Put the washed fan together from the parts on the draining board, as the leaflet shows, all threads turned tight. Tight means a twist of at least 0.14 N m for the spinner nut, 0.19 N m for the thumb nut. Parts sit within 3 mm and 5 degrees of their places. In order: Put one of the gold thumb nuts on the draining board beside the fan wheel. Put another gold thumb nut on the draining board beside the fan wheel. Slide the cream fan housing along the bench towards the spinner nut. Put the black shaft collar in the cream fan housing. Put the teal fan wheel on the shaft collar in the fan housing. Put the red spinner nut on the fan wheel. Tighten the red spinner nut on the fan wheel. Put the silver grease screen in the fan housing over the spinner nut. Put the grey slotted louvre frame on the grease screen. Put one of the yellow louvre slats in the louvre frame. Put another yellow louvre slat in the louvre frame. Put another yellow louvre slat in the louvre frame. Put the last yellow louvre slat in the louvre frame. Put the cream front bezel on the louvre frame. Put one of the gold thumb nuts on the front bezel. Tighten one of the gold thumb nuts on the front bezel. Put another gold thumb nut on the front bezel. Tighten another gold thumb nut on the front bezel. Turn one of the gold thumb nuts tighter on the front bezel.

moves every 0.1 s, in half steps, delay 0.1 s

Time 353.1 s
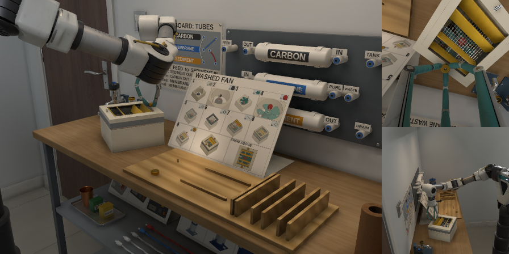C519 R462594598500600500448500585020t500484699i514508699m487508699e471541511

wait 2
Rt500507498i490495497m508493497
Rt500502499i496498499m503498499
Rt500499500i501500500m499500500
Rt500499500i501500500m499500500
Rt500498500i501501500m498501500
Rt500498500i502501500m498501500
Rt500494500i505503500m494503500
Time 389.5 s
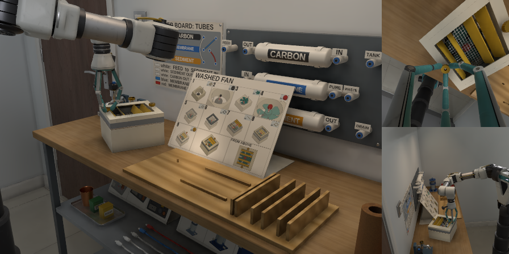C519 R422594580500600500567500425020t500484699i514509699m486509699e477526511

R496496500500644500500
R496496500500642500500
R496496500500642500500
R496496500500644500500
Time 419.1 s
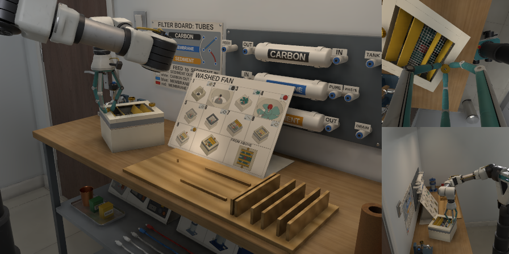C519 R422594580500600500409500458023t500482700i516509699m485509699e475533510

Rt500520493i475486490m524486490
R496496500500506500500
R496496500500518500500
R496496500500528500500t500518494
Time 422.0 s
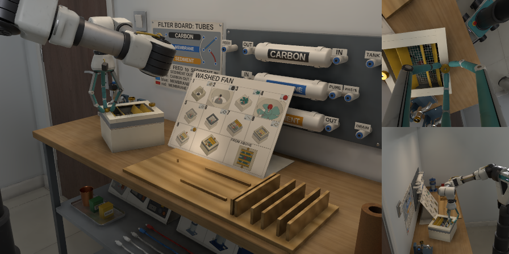C519 R422594580499600500402499522029t500479698i520507699m484512699e474536510

Rt500499501i501502501m497500501
Ri500501501
hold
Ri500501500
Rt500499500
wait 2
R498498498500496500500
R498498498500492500500
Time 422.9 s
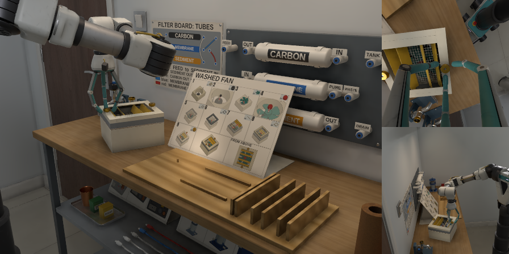C519 R422594580499600500402500522039t500474699i523513700m478513700e474536510

R498498498500482500500
R496498500500474498500
R496498500500476498500
R496498500500484500500
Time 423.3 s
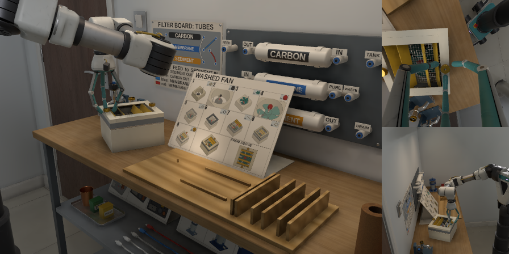C519 R422595580500600500401500514039t500474699i523513700m478513700e474536510

hold
hold
Rm499500500
hold
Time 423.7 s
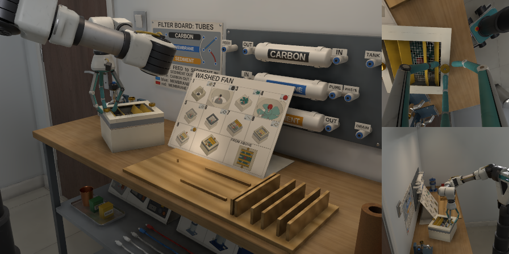C519 R422595580499600500400499507039t500474699i523513700m477513699e474535510

hold
Rt500505500i495497500m505497500
Rt500511500i490494500m510495500
Rt500504499i494497498m506497498
Rt500513496i483490494m517490494
Rt500523491i471484487m528484487
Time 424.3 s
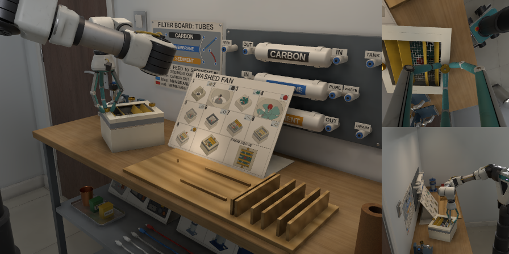C519 R422595580499600500400499507023t500481699i516509699m485509698e474535510

Rt500520493i474485489m525486490
R498496500500506498500m524486490
R498496500500516498500i477484490e504494498
R498496500500524500500
R498496500500530500500m523485490
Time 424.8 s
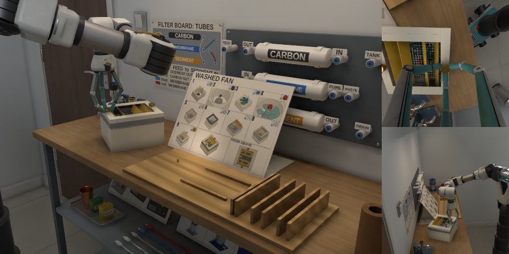C519 R422595580500600500401500510019t500484698i513509698m487508698e474535510

R498496498500532500500
R498496498500532500500i474486489m521484490
R498496498500532500500
R498496498500532500500t500521492i469486486m523480488
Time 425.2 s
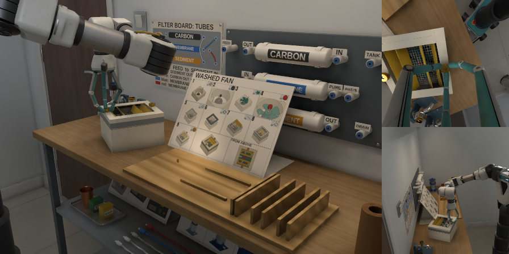C519 R422595580500600500404500528018t500484698i515507699m489510698e474535510

R496496498500534498500t500524491i465484484m526477486
R496496498500534498500t500527490i461483481m528474483
R496496496500534500500i460484481m526472484
R496496496500534500500i459486481
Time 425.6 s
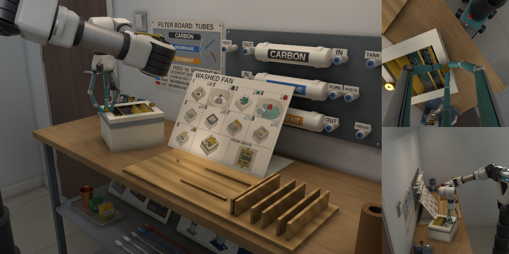C519 R422595581500600500411500545018t500484698i516505698m492511697e474536510

R496496496500528500500i459487481m523470484
Ri458488481m523469484
Ri458489481m522468484
hold
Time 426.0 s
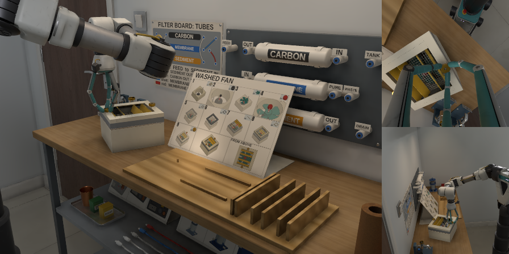C519 R422595581500600500419500559018t500484698i516504698m492512697e474537510

R496496496500502500500i457489481m522466484
hold
Rt501526490i457490481m521465483
R496496498
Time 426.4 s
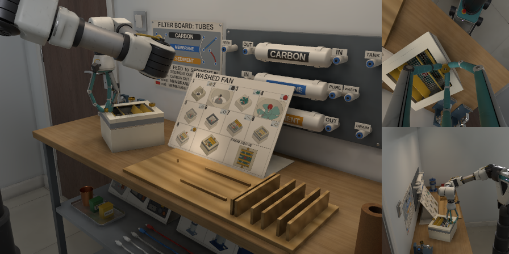C519 R422595581500600500420500559018t500484698i515505698m491511698e474537510

Rt501527490m522464482
Rt501527490i461486481
Rt501521493i471488487m522478487
Rt500507498i490496497m507491497
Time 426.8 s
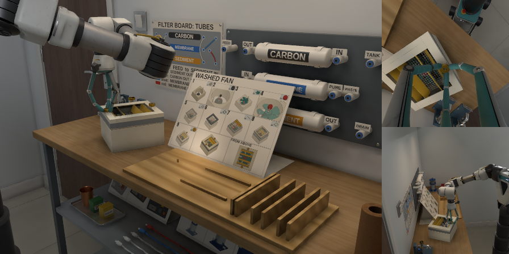C519 R422595581500600500419500559017t500483698i512509698m490509698e474537510

Rt500500499i501500500m500501500
Rt500499500i501501500m499500500
Rt500498500i501501500m498500500
Rt500498500i501501500m498500500
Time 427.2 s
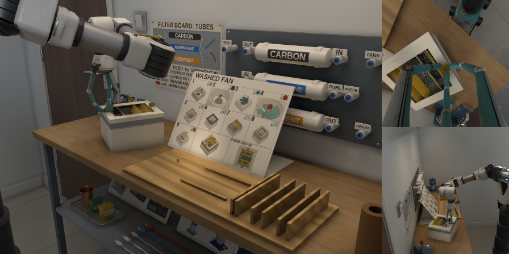C519 R422594580500600500420500560022t500482698i515510699m488512699e474537510

Rt500494500i506503500m493502500
Rt500494501i506503500m490502500
Rt500496501i505502500m492501500
Ri503500500
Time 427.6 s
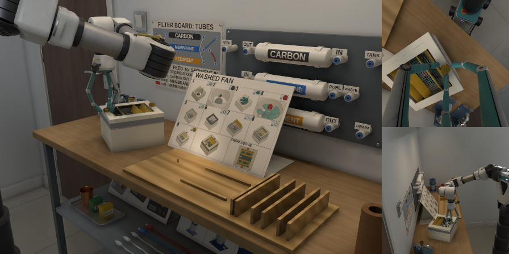C519 R422594580500600500420500560034t500476698i519513699m482514699e474537510

Rt500499501m499499501
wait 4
R496498498500496500500
R496498498500492500500
R498498498500482500500
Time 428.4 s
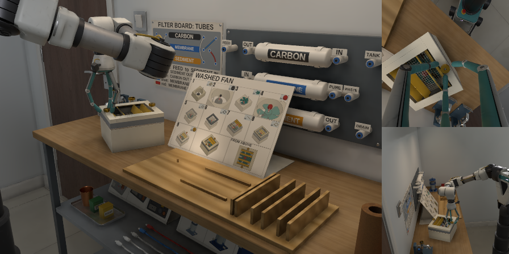C519 R422594580500600500419500559039t500474700i522513699m478513700e473537510

R498498500500470500500
R498498500500446500500
R496498500500428500500
R496498500500440500500
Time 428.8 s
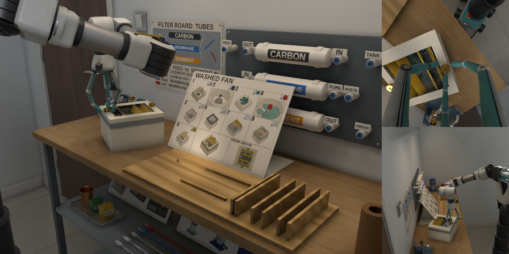C519 R422594580499600500409500541039t500474700i522513699m478513700e474536510

hold
hold
R498498498
hold
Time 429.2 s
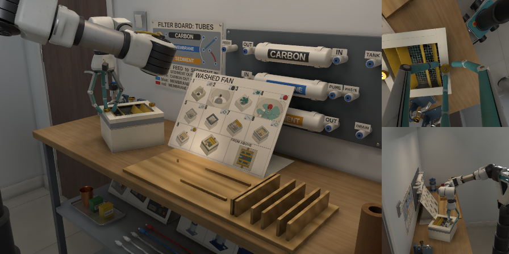C519 R422594580499600500402499521039t500474700i522513699m478513700e474535510

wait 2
Rt500504500i498499501m503498500
Rt500509500i493496501m508496500
Rt500502500i499499500m502499500
Rt500509497i488493496m512493496
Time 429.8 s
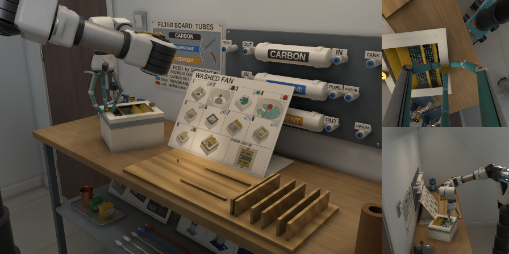C519 R422594580499600500402499521028t500480700i518510700m483510700e474535510

Rt500520493i476486490m524486490
Rt500530488i465480483m535480483
Rt500529489i465481483m535479482
R496496500502510498500t500527489m535479482
R496496502502520498500
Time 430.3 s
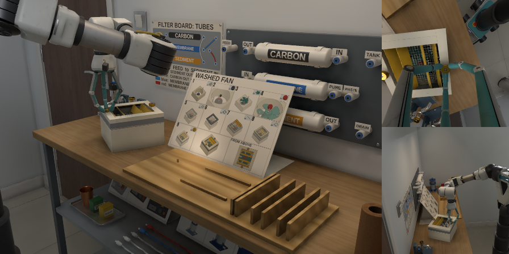C519 R422595580499600500402500521018t500485698i514507698m486508698e474535510

R496496502500528500500
R496496500500532500500i465484483
R496496500500532500500
R496496500500534500500t500519493i471491488m524481488
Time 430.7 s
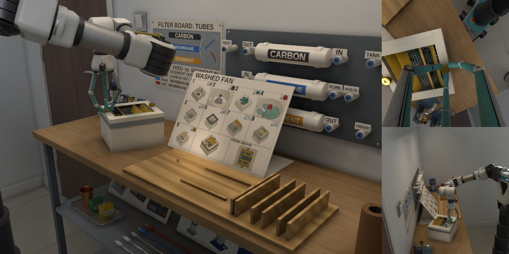C519 R422595580500600500406500534018t500485698i515505698m488510698e474536510

R496496500500534500500i470493489m522480489
R496496500500534500500t500522492i466492486m525477486
R496496500500532500500t500525490i462491483m528474483
R496496500500532500500t500527489i460491482m529472482
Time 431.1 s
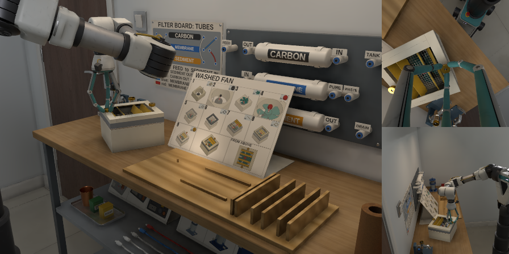C519 R422595580500600500414500552018t500485698i516503698m490511698e474537510

R496496500500534500500i459493482m528470482
R494496499500532500500t500526490i458495482m527469482
R494496499500524500500i457496482m526467482
Ri457498482m525465482
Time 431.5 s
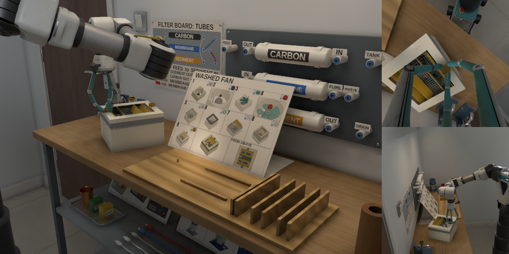C519 R422595580499600500425500566018t500485697i517501698m492513698e473538510

Ri457499482m524464482
Rt501526490i456500483m523463482
Rt501526490i456501483
Rt501526490i456502482m523462481
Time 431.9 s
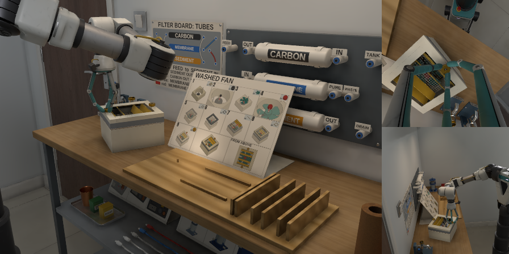C519 R422595580499600500429500570018t500485698i516502698m491513698e473538510

Rt501527489i462490482
Rt501529488i490475491m526471483
Rt500493504i531508516m490514508
Rt500486507i530513516
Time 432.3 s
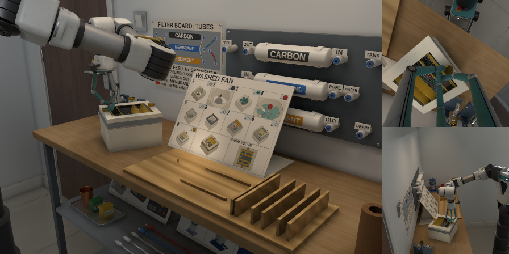C519 R423595580500600500429500571017t500498693i478500683m497479688e473538510

Rt500482508i527510512
Rt500493503i523507509
Rt500497500i529509509m500511501
Rt500493499i539513509m496512500
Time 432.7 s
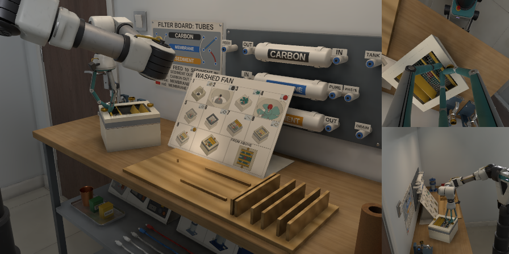C519 R422594581500600500430499571013t500483700i494502692m484499699e473538510

Rt500491499i546517509m493511500
Ri549519509m494505500
Ri549521508
Ri544520507
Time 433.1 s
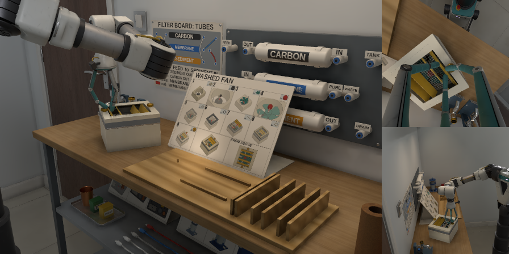C519 R422593581499600501430499571029t500475699i511505694m478512699e473538510

Ri538519506
Ri491498500
Ri473490499
Ri473489498
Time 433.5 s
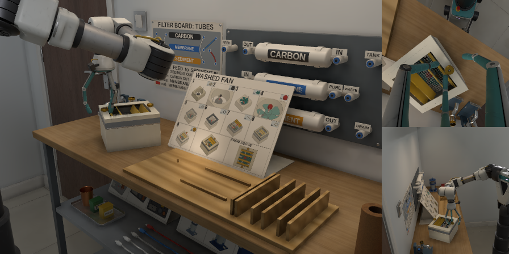C519 R421594580499600500429499571061t500474699i554526701m478513699e473538510

Ri485494498
Ri494497499
hold
R492498501500496498500
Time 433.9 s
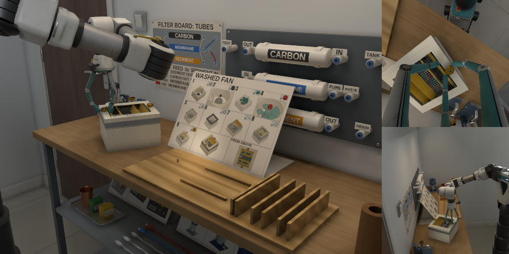C519 R422594580499600500429500571039t500474699i523513699m478513699e473538510

R487498505500490498500
R481498508500482500500
R481498510500470500500
R485498507500444500500
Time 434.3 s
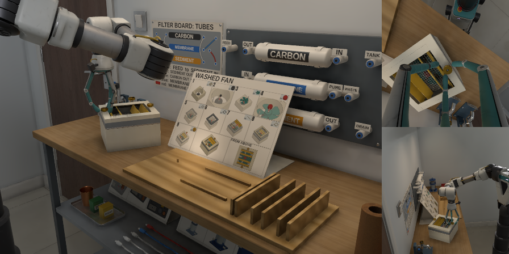C519 R420594581500600500425500566038t500474699i522513699m478513699e472538511

R492498503500418500500
R496498500500400500500
R498498498500394500500
R498498498502392500500
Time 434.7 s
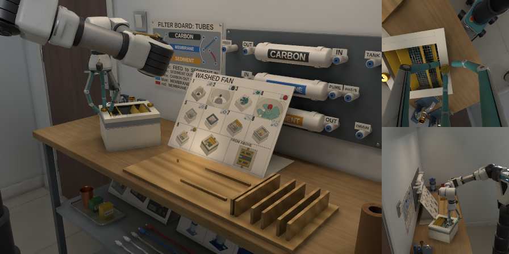C519 R419595582500600500405500532038t500474699i522513699m478513699e472537513

R496498500502396500500
R496498500500426500500
R498498500500460500500
hold
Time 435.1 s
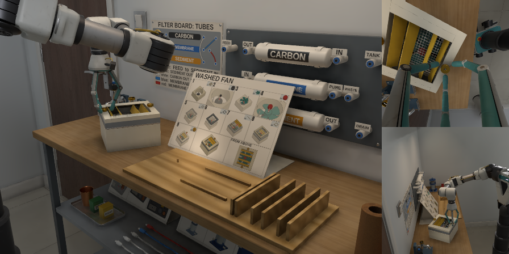C519 R419595582500600500404500472038t500474699i522513699m478513699e473534513

hold
hold
hold
Rt500505500i496497500m505497500
Rt500511500i491495500m509495500
